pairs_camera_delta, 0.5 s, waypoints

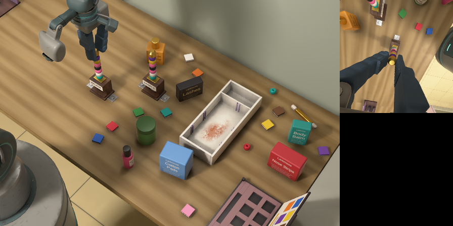R -203 -156 1362, 1 59 81, -63 63 -46, 19. Base. Camera 1176, 0 -59 -81

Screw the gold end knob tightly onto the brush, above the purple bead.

position x=-4 y=-9 z=+6 rotation rx=+0.7 ry=+38.0 rz=+52.3 grip=-4 | base forward=+0 left=+0 turn_left=+0.0
